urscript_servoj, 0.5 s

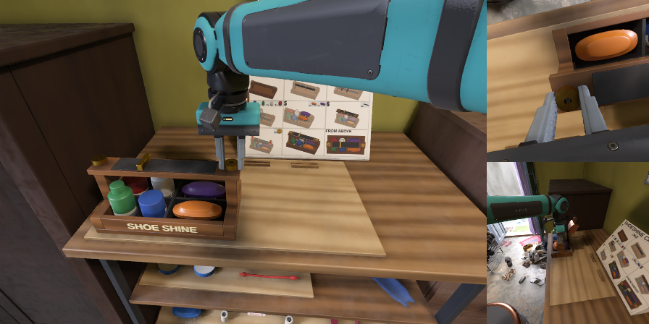R joints -53 9 89 0 82 33, 479 553 961, 0 0 -100, -33 94 0, 27. Camera 98 366 1245, 77 32 -55, 38 -92 -1
servoj([-0.9235, 0.1637, 1.5461, 0.0011, 1.4303, 0.5833])
rq_move(193)

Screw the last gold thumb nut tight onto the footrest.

servoj([-0.9245, 0.1633, 1.5478, 0.0000, 1.4275, 1.8081])
rq_move(253)
